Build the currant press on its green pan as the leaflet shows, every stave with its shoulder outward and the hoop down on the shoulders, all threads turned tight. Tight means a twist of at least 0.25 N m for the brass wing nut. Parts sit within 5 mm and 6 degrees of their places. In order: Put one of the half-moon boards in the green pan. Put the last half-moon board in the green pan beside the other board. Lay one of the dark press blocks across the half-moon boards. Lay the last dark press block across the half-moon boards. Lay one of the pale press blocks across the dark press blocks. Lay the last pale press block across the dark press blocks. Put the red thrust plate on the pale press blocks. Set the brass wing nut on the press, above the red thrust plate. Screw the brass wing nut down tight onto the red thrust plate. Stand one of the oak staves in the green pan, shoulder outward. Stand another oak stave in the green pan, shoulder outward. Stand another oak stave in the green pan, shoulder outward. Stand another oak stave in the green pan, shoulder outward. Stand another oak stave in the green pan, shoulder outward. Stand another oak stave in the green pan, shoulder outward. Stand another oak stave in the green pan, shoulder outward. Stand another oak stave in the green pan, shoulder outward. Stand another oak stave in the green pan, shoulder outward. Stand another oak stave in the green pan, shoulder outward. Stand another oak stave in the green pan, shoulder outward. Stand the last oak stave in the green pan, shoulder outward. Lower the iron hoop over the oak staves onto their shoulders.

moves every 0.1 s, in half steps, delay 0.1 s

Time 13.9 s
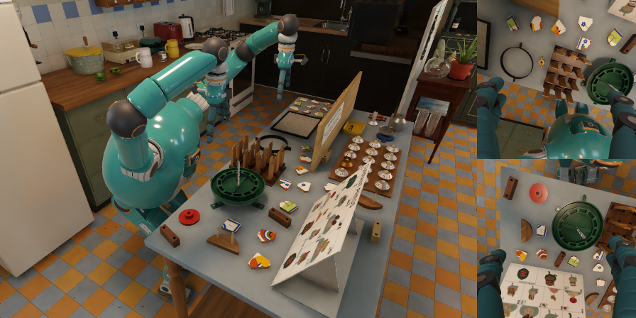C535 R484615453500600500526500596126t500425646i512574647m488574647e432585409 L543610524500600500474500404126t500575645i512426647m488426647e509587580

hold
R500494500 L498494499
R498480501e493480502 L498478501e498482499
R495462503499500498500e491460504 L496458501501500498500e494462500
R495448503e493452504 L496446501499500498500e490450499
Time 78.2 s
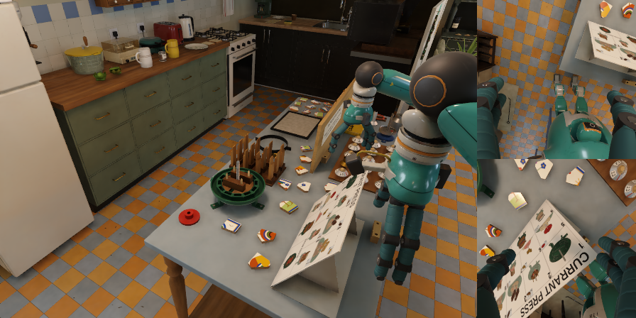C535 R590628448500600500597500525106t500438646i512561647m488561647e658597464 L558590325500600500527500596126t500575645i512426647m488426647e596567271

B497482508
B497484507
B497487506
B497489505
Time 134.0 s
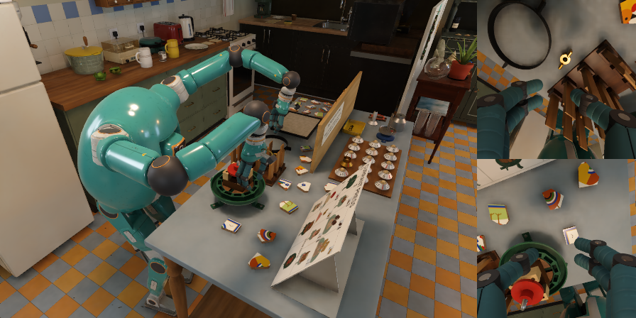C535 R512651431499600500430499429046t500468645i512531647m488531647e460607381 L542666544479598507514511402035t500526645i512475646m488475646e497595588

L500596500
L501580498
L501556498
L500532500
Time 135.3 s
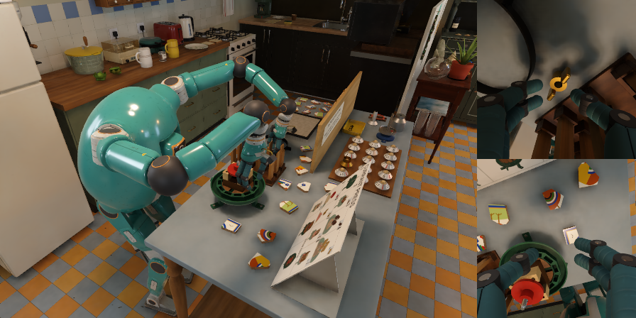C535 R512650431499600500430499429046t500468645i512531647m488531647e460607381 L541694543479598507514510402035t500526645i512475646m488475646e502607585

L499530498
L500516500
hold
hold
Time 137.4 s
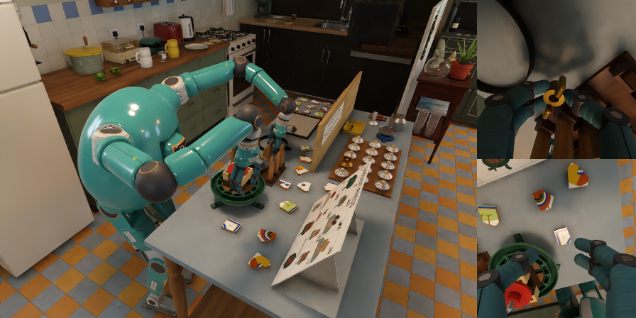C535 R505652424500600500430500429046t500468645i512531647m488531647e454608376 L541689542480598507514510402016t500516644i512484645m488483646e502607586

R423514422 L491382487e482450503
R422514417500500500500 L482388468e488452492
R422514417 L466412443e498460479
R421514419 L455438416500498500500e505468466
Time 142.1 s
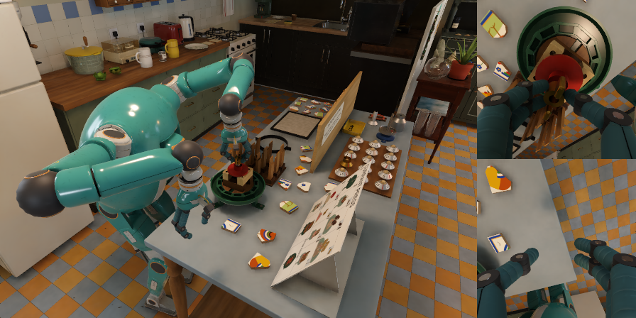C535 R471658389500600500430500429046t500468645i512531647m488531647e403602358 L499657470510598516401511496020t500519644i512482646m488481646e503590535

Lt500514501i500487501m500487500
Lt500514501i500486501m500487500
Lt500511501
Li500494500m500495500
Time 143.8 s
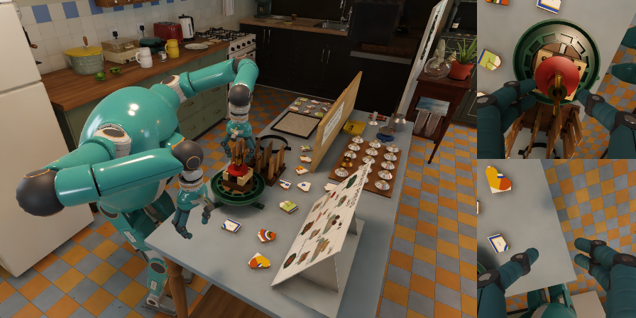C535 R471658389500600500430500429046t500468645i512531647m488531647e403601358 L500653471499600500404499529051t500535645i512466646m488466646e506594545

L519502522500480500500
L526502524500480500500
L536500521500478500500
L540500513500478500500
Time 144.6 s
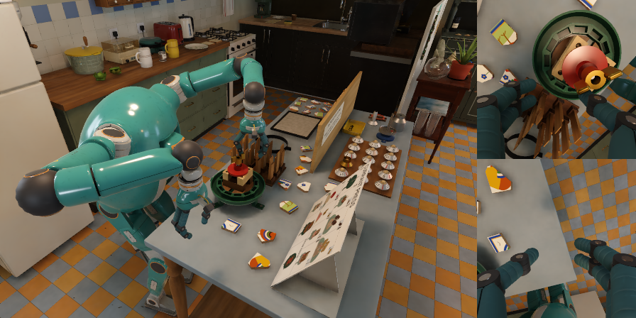C535 R471657389500600500430500429046t500468645i512531647m488531647e403601358 L513653475499600500400499498054t500538646i512466646m488466646e507595550

L495500461500480500500
L477500464500478500500t500498500e492486469
L462500479500478500500
L454500493500480500500
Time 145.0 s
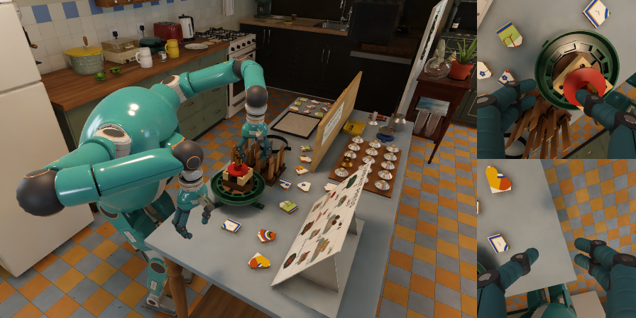C535 R471658389500600500430500429046t500468645i512531647m488531647e403602358 L513653468499600500402499482049t500532645i512466646m488466646e506594542

L454502510500480500500t500503500
L459502526500478500500t500504500
L470500539500478500500t500505501
L482500547500480500500t500505501
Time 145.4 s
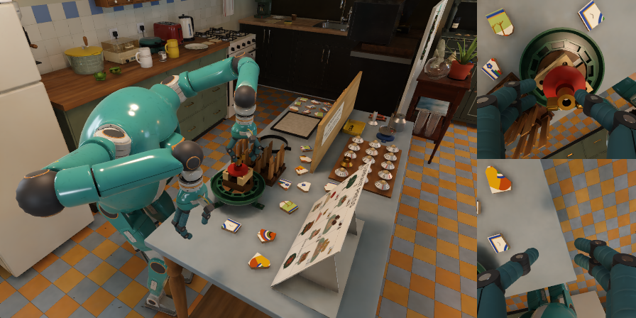C535 R471658389500600500430500429046t500468645i512531647m488531647e403602358 L504654469499600500406499467049t500532645i512466646m488466646e505591544

L500502550500480500500
L516502546500480500500
L529502535502480501500
L537500523502480501500t500498500
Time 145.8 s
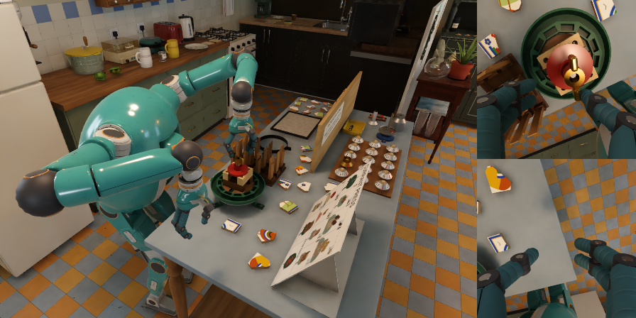C535 R471658389500600500430500429046t500468645i512531647m488531647e403602358 L503654479499600500412499452055t500539646i512466646m488466646e505590554

L540500505500478500500t500496500
L539502488500478500500
L529502473500478500500t500494499e501496469
L515502463500478500500
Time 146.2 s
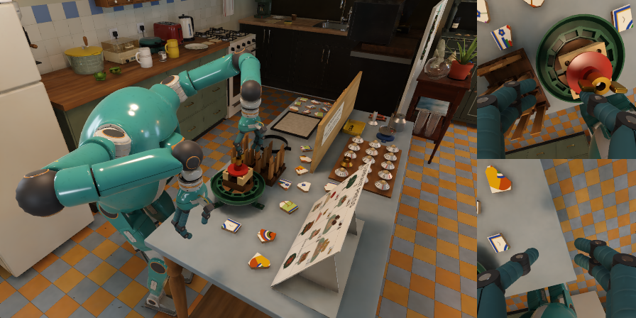C535 R471657389500600500430500429046t500468645i512531647m488531647e403602358 L510654481498600500421499439054t500538646i512466646m488466646e505591555

L495500459501480498500
L479500463501480498500
L464500473500478500500
L454500485500478500500t500503500
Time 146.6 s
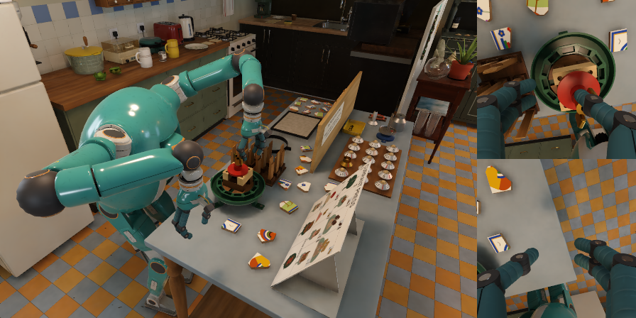C535 R471658389500600500430500429046t500468645i512531647m488531647e403602358 L511654473499600500431500427048t500532645i512466646m488466646e505590548

L452500501498480499500t500504501
L453502518500480500500t500504501
L462500533500480500500t500504501
L473500542500480500500
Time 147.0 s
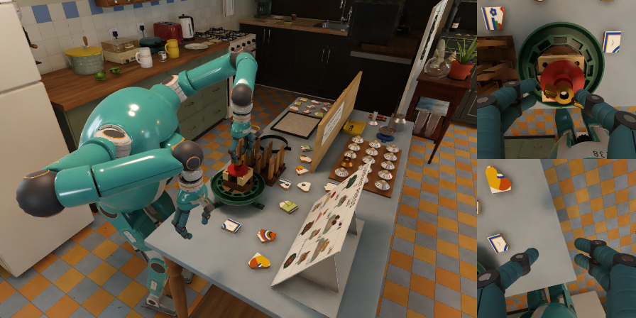C535 R471658389500600500430500429046t500468645i512531647m488531647e403602358 L501654473499600500444499417051t500534645i512466646m488466646e504587548

L491502547500478500500t500501500
L508502546500478500500e493492540
L523502536501480502500t500498500
L533500524501480502500t500497500
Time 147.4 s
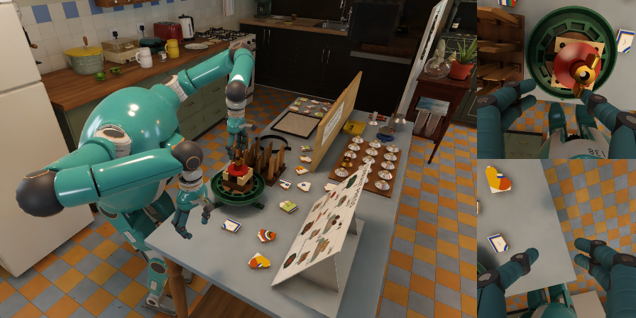C535 R471658389500600500430500429046t500468645i512531647m488531647e402602358 L498655482499600500458499409055t500539646i512466646m488466646e502585557

L537502509500478500500t500496499
L538500492501478498500t500495499
L530500475500478500500
L519502462500478500500t500498500
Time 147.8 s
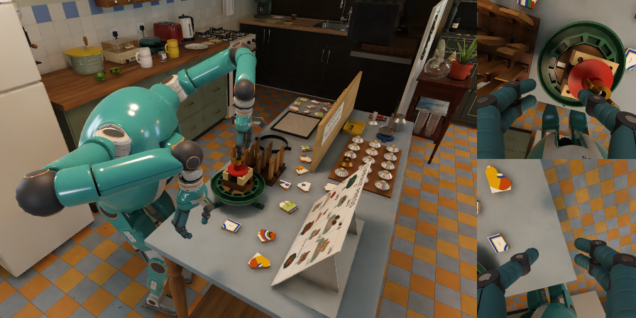C535 R471658389500600500430500429046t500468645i512531647m488531647e403602358 L505655485499600500473500404052t500535645i512466646m488466646e503586559

L500502456500480500500
L484500456501480498500
L469500464501478498500t500503501
L457502475500478500500t500504501e490480478
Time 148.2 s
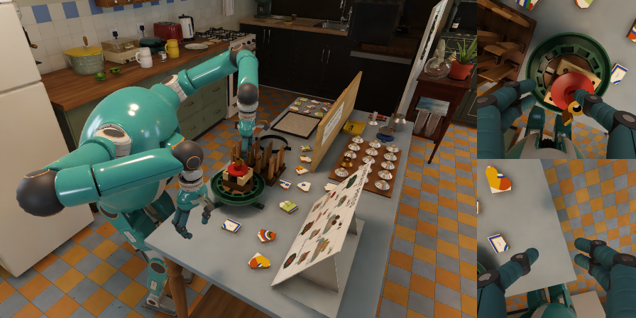C535 R471658389500600500430500429046t500468645i512531647m488531647e403602358 L506655476499600500489500401048t500531645i512466646m488466646e503585550

L450500492500480500500t500505501
L450500509500480500500
L456502523500480500500t500503500
L468500532500482500500
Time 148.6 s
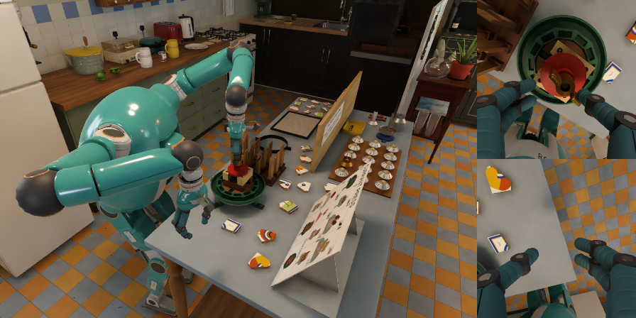C535 R471658389500600500430500429046t500468645i512531647m488531647e403601358 L495655475499600500507500400053t500537646i512466646m488466646e500581549

L483500524500488500500
Lt500497499
hold
Lt500496499
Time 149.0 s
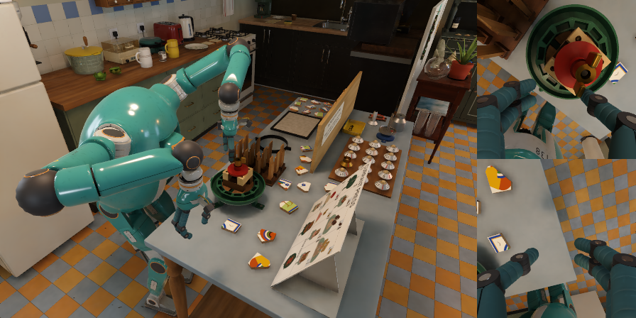C535 R471658389500600500430500429046t500468645i512531647m488531647e403601358 L492655479499600500515500401055t500539646i512466646m488466646e500580551

L501500504t500496500
L503500520500492500500t500495500
L507500535500482500500
L517500536500478500500t500495500
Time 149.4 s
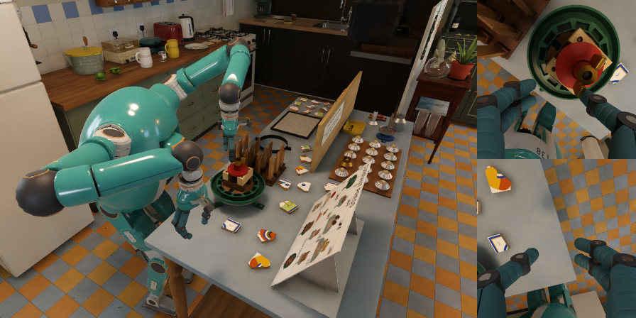C535 R471658389500600500430500429046t500468645i512531647m488531647e403601358 L492655480499600500517500401054t500537646i512466646m488466646e500580553

L528500527500478500500
L537502510500478500500
L538502492500478500500
L532502476500478500500
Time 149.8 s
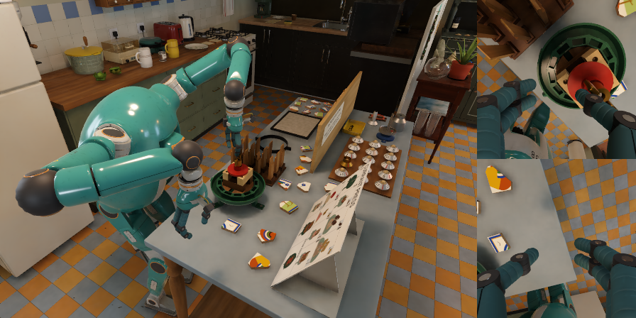C535 R471657389500600500430500429046t500468645i512531647m488531647e402601358 L497655485499600500532500405049t500532646i512466646m488466646e500580559

L523502463500480500500t500502500
L506502456500480500500t500503500e499494454
L490500454500478500500t500505500
L475500457500478500500t500505500
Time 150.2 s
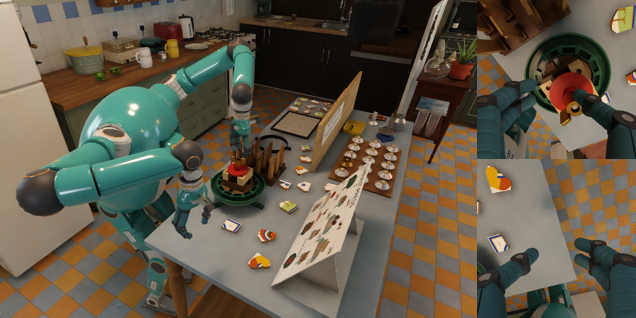C535 R471658389500600500430500429046t500468645i512531647m488531647e403602358 L502656479499600500547500412047t500530645i512466646m488466646e500580552

L462500466500480500500t500505500
L460500480500480500500t500504500
L464500494500480500500
L471500500500480500500
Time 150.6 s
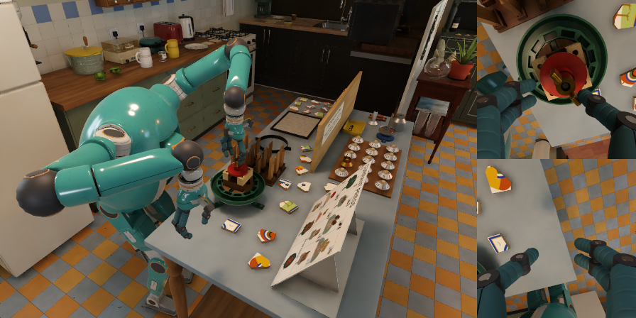C535 R471658389500600500430500429046t500468645i512531647m488531647e403602358 L495656472499600500561501421053t500537645i512466646m488466646e498578544

L480500503500482500500
L500500500500488500500
L517502499t500497500
L536504498
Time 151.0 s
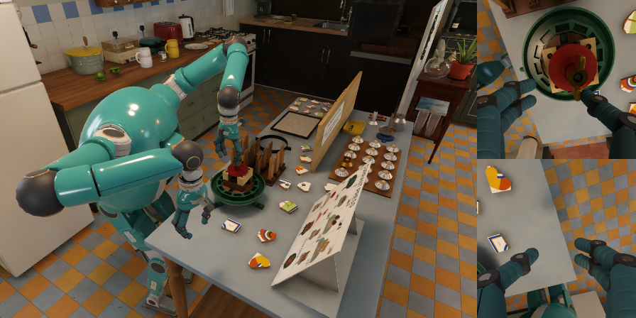C535 R471658389500600500430500429046t500468645i512531647m488531647e403602358 L492656471499600500571501429054t500538645i512466646m488466646e497576543

L545508496
L534512497
L518516497t500499500
L507512498
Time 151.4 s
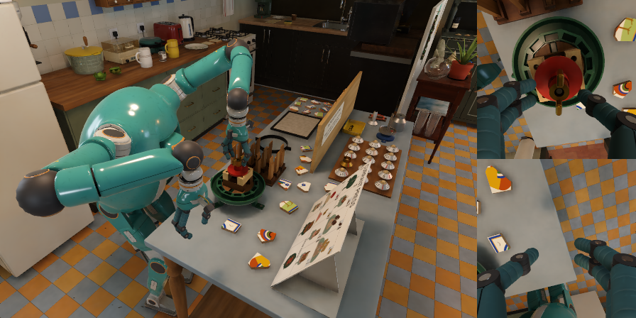C535 R471658389500600500430500429046t500468645i512531647m488531647e403602358 L499657471499600500571501429053t500536645i512466646m488466646e499579543

hold
hold
hold
Lt500492500i500508500m500508500
Lt500488500i500512500m500512500
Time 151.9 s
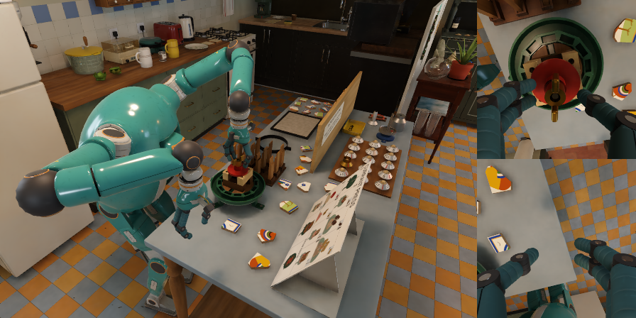C535 R471658389500600500430500429046t500468645i512531647m488531647e403602358 L500659471499600500571501429052t500535645i512467646m488466646e500580543

Lt500488500i500512500m500511500
Lt500488500i500512500m500511500
Lt500488500i500511500m500511500
Lt500497499i500502499m500502499
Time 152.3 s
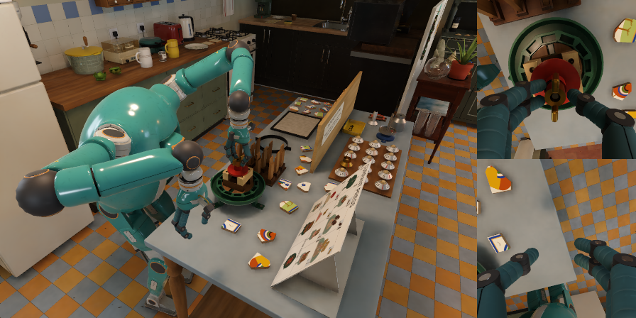C535 R471658389500600500430500429046t500468645i512531647m488531647e403602358 L500659471499600500571501429020t500519646i512482647m488481646e500580543

Lt500490496i500507497m500507498
Lt500481491i500514494m500513495
Lt500476488i500518493m500518493
Lt500478489
L499498502500504500500t500477489i500518493m500517493
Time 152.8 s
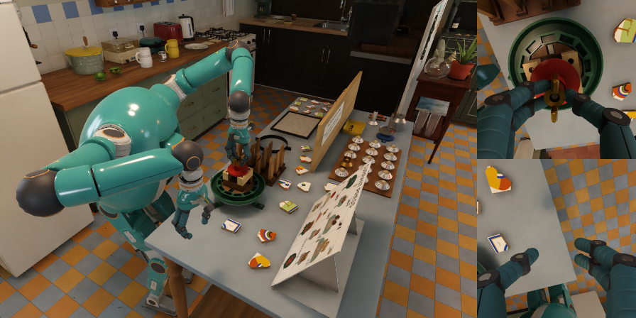C535 R471658389500600500430500429046t500468645i512531647m488531647e403602358 L500659471499600500571501429016t500517644i512484645m488484646e500580543

L499500502498510499500
L499500502498524499500e501502502
L499500502500544500500
L500500500500562500500
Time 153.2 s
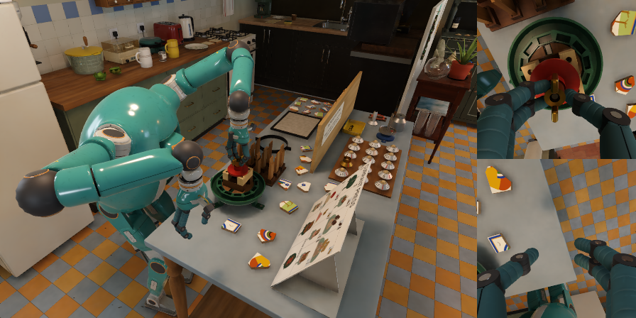C535 R471657389500600500430500429046t500468645i512531647m488531647e403602358 L500659470499600499561500420015t500517644i512485645m488484645e500580543

L499500502500576500500
L499500502500586500500
L499500502500588500500e510518503
L499500502500588500500
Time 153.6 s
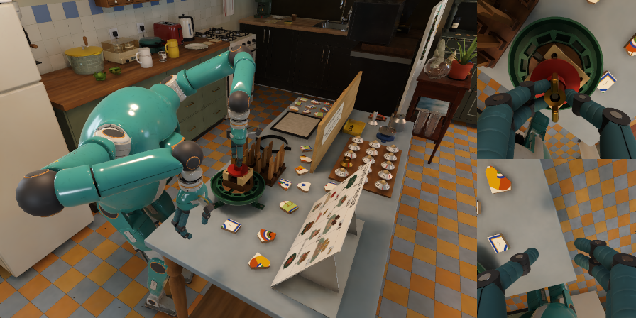C535 R471658389500600500430500429046t500468645i512531647m488531647e403602358 L500659470499600500507500400015t500517644i512485645m488484645e502585544

L499500502500588500500
L501500502500586500500
L501500502500586500500e507514506
L501500502500582500500
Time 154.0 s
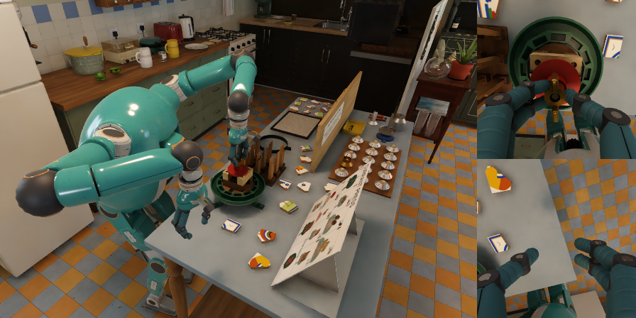C535 R471658389500600500430500429046t500468645i512531647m488531647e403601358 L499659470499600500445499417015t500517645i512485646m488484645e504589545

L501500502500572500500
L501500502500556500500
L502500501498538499500
L502500501500520500500
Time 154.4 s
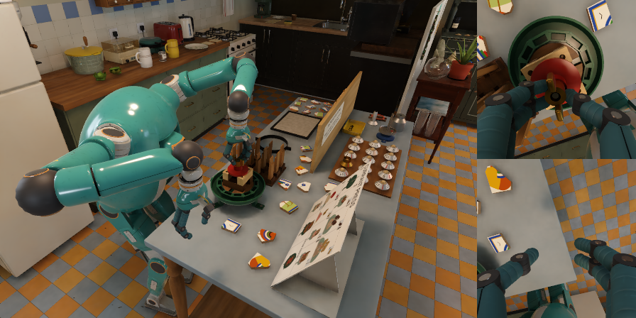C535 R471658389500600500430500429046t500468645i512531647m488531647e403601358 L499659471499600500411499454015t500517645i512484646m488486645e506592545

L502500501500508500500
Lm500514495
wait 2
Lt500488495i500510497m500507497
L502498501t500499500i500501500m500500499
Lt500501500i500499500m500498500
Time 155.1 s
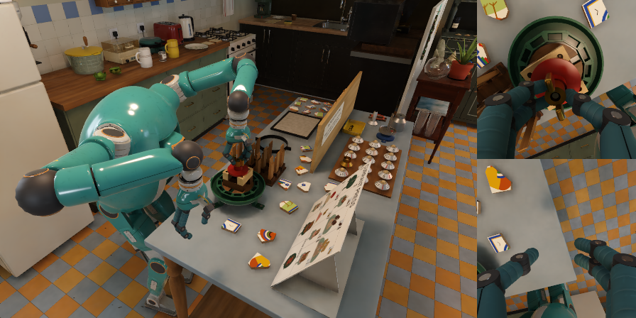C535 R471658389500600500430500429046t500468645i512531647m488531647e403601358 L499659471499600500410499456017t500518645i512483646m488485645e506592545

Lt500502500i500497500m500497500
Lt500503499i500496499m500496500
L500498500t500507500i500492500m500491501
L500488500t500509500i500492500m500490501
L500474500t500506501i500493501
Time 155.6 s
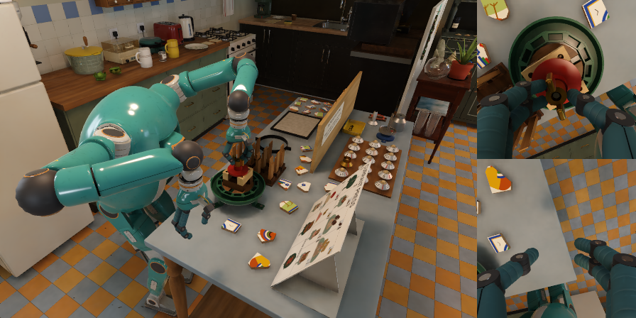C535 R471658389500600500430500429046t500468645i512531647m488531647e403601358 L500659471499600500410499457026t500523645i512479646m488480646e506592545

L499454502500502500500
L501444511500508500500t500501500m500498500
L508456538500526500500
L516478567500546500500m500499500e498496566
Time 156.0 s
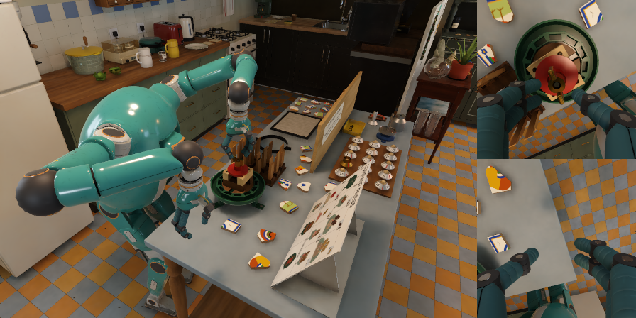C535 R471658389500600500430500429046t500468645i512531647m488531647e403601358 L500650472499600500409499459039t500529646i512472647m488473646e504589547

L523504594500564500500
L525520609502574501500
L523542609502576501500
L522562598502570501500e488540594
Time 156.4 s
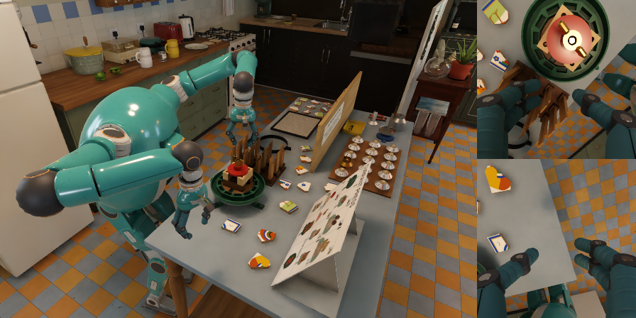C535 R471658389500600500430500429046t500468645i512531647m488531647e403602358 L504649491499600500400499502040t500529645i512472647m488472646e504592566

L520564583502558501500
L515556565500546500500
L507544540500530500500
L503530518502514501500
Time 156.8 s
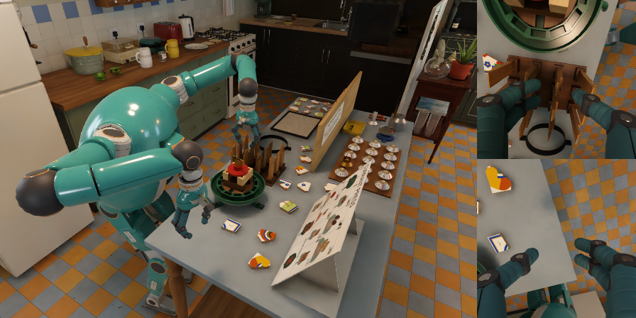C535 R471658389500600500430500429046t500468645i512531647m488531647e402602358 L508662509499600500411499545040t500529645i512472647m488472646e501600584

L501516504
hold
hold
hold
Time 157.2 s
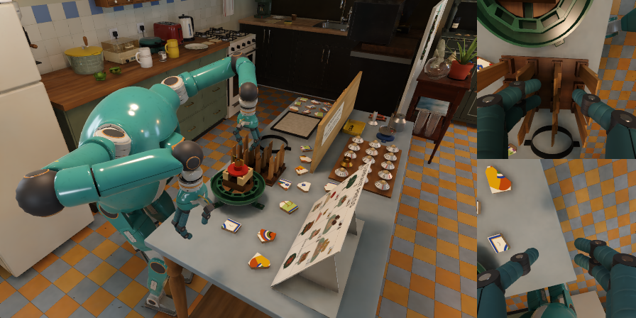C535 R471658389500600500430500429046t500468645i512531647m488531647e403602358 L509666511499600500414499551040t500529645i512472647m488472646e501602585

L500506500t500492500i500506500m500508500
L501516498498500499500t500490500m500510500
L501528498t500495500m500505500
L500534500t500495500i500506500m500505500
L500530500t500498500i500502500m500501500
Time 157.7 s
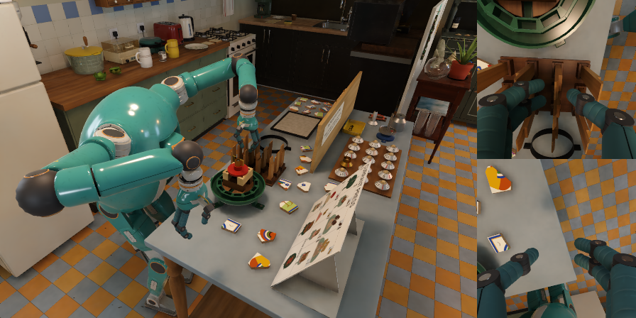C535 R471658389500600500430500429046t500468645i512531647m488531647e403602358 L509671511499600500414499551025t500521645i512478647m488480646e502605585

L500520500t500491497i500507498m500507498
L500510500t500498499i500503499m500502499
Lt500493498i500507498m500506499
Lt500501501i500501500m500499501
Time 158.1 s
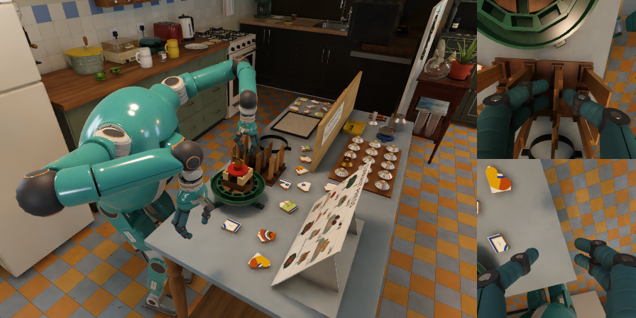C535 R471658389500600500430500429046t500468645i512531647m488531647e403602358 L509674511499600500414499550015t500515644i512483646m488484645e502606585

Lt500496499i500503499m500503499
Lt500500502i500501501m500501501
Lt500499501i500502501m500503501
Lt500499501i500502501
Lt500497501i500503501m500504501
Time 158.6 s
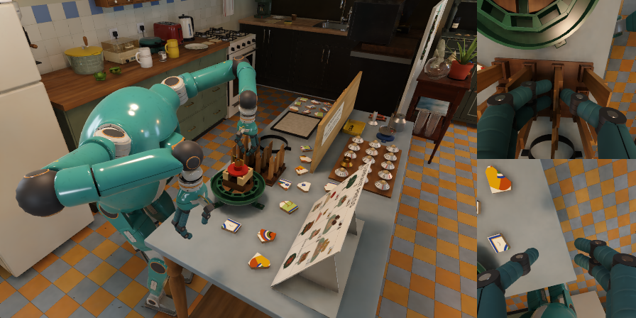C535 R471658389500600500430500429046t500468645i512531647m488531647e403602358 L509674511499600500414499550010t500513645i512486646m488487646e502606585

Lt500496500i500504500m500505500
Lt500496500i500505500m500505500
Lt500495500i500505500m500506500
Lt500496498i500503498m500504498
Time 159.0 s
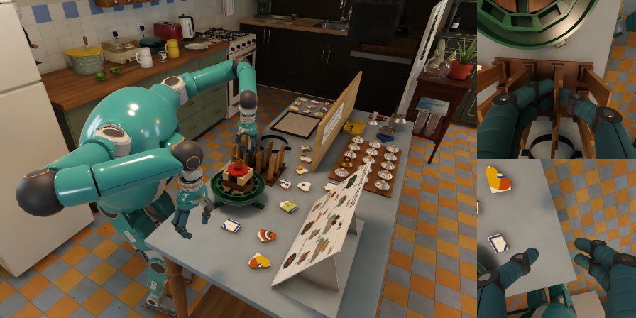C535 R471658389500600500430500429046t500468645i512531647m488531647e403602358 L509674511499600500414500550003t500510646i512490647m488491647e502606585

Lt500487493i500510495m500511494
Lt500478487i500516491m500517490
L500498500t500476486i500518491m500519490
L500488500
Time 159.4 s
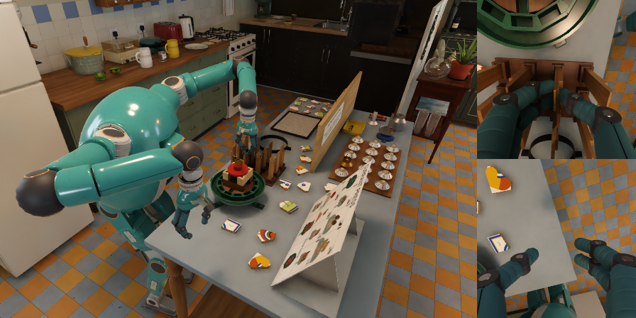C535 R471658389500600500430500429046t500468645i512531647m488531647e403602358 L509674511499600500414500550000t500509645i512491646m488492646e502606585

L500472500
L501450498500496500500
L498430491500490500500e493464494
L496416470502470501500e501454467
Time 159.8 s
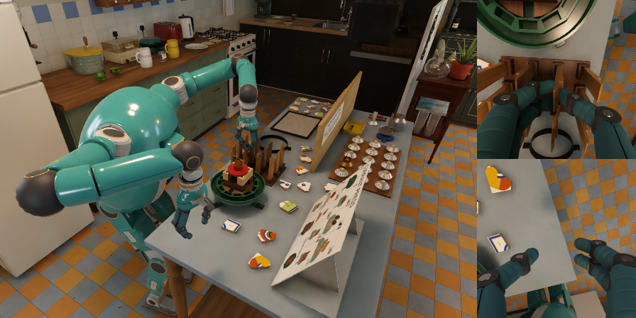C535 R471658389500600500430500429046t500468645i512531647m488531647e403602358 L509664510499600499412500547000t500509644i512491646m488492646e501601585

L492408448502448501500e507450446
L490402433502434499500e507442433
L489404430502428499500e502442426
Re500502500 L488402426502424499500e495436422
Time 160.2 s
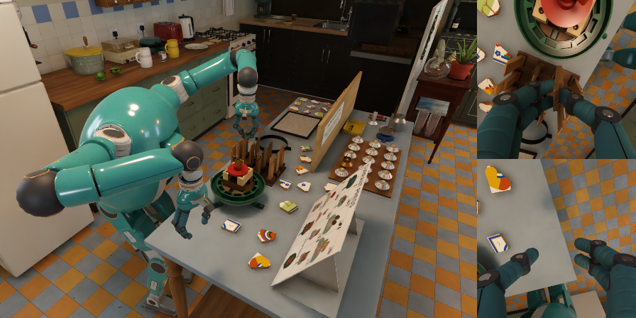C535 R471657389500600500430500429046t500468645i512531647m488531647e403601358 L507643497500600501400500504000t500509644i512491646m488492646e502590571

L488408424502420499500e486436417
L488422420502412499500
L485428413501408496500
L484452410503406497500
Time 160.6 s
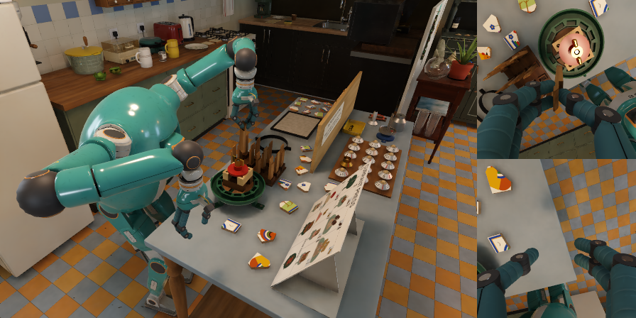C535 R471657389500600500430500429046t500468645i512531647m488531647e403602358 L504627482499600503413501450000t500509644i512491646m488492646e499580557

L486470411503406497500e469464406
L486488411501408496500e466472407
L486502417502414494500
L490528433502428494500
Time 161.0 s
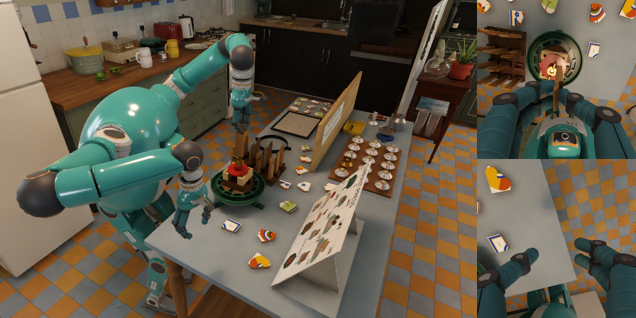C535 R471658389500600500430500429046t500468645i512531647m488531647e403602358 L501622463499600505466505406000t500509644i512491646m488492646e493572536

L493554450501446496500
L498586472501470498500
L499606489498488499500
L500604500e524532503
